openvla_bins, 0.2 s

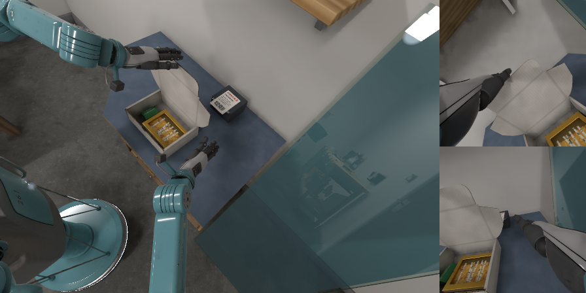R -110 15 641, -49 -33 81, 87 -26 42, 30, tips 57 103 74, 26 143 97, 5 153 102. L -195 -208 611, 2 29 96, -72 67 -19, 29, tips 56 -104 74, 27 -144 97, 5 -153 102. Base. Camera 735, 16 -44 -88

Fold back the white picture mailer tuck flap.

128 128 128 128 128 128 77 126 129 128 128 128 128 128 128 128 123 136 138 133 132 127 78 128 128 128 128 128 128 128 128 128 128 128 128
